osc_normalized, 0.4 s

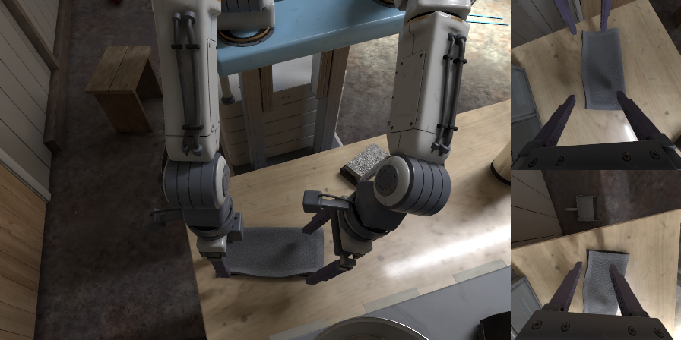R 716 -351 54, -1 0 -100, -95 31 0, 52. L 757 -207 53, -13 -40 -91, -95 30 1, 80. Camera 952 -323 622, -57 10 -82, 28 96 -7

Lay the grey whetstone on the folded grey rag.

[-0.175, -0.333, 0.354, 0.000, 0.000, 0.000, -0.29, -0.302, 0.359, 0.186, 0.034, -0.024, 0.354, -1.00]
